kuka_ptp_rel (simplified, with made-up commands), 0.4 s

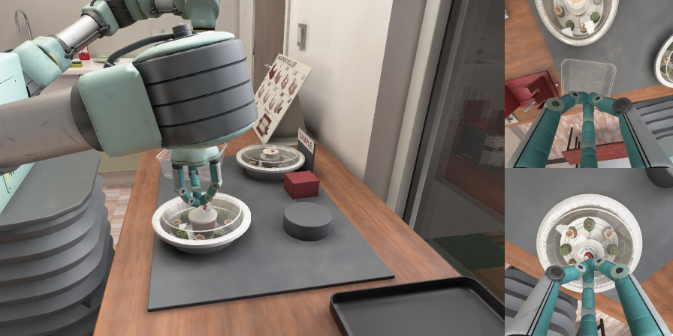R joints 106 25 -98 119 -109 96 -27, 406 -58 90, 4 3 -100, 1 -100 -3, 0, tips 0 -4 145, 7 -2 145, -4 1 145. L joints 127 42 -113 99 -98 109 -64, 478 242 206, 0 0 -100, 17 -99 0, 0, tips 0 6 146, 7 -5 147, -7 -5 147. Torso joints 294. Base. Camera 331 -656 425, 27 87 -41, 96 -29 2

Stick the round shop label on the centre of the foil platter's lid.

R: PTP_REL {A1 -0.03, A2 -0.11, A3 0.04, A4 -0.04, A5 -0.03, A6 0.04, A7 0.06}
R: GRIP(1.3)
R: SET_thumb({thumb_x 0.0, thumb_y -16.4, thumb_z 5.7})
R: SET_index({index_x 6.3, index_y 1.8, index_z 4.2})
R: SET_middle({middle_x -0.9, middle_y -0.5, middle_z 0.7})
L: PTP_REL {A1 0.01, A2 0.05, A3 0.00, A4 0.03, A5 0.00, A6 0.00, A7 -0.01}
